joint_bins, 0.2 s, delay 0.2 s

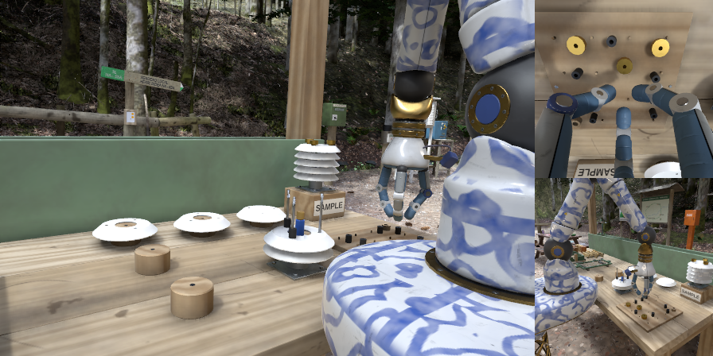R joints 18 21 -21 126 14 35 -110, 346 -214 88, 0 1 -100, 50 87 1, 22, tips 0 -19 147, 16 9 146, -17 9 147. Torso joints 521. Camera -109 438 266, 80 -57 -16, -58 -82 4

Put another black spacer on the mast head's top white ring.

141 139 132 118 131 127 117 39 128 128 128 128 128 128 128 128 128 128
